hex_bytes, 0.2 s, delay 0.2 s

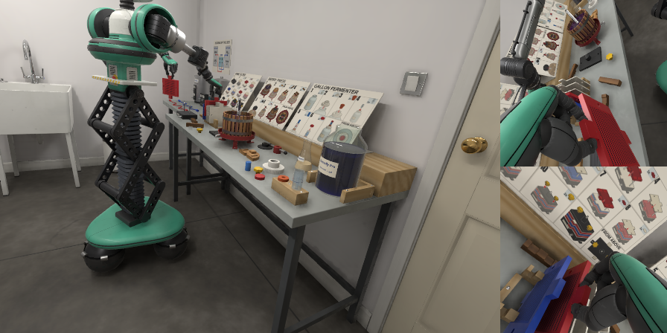R -219 222 1894, 7 99 -12, 87 -1 50, 12, tips 14 29 124, 15 67 125, 6 45 63, -10 41 56, -22 41 51. L -540 107 1901, 7 99 11, -82 0 58, 13, tips 15 -26 124, 15 -64 125, 7 -45 63, -11 -43 57, -22 -42 51. Base. Camera 1184, 4 35 94, 99 -10 0

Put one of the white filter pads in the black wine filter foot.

7DA80E713800800800FFA7F880280D800800800800800800800800800800800800800800800800800800FFF800800800800800800800800800800800800800800800800800800
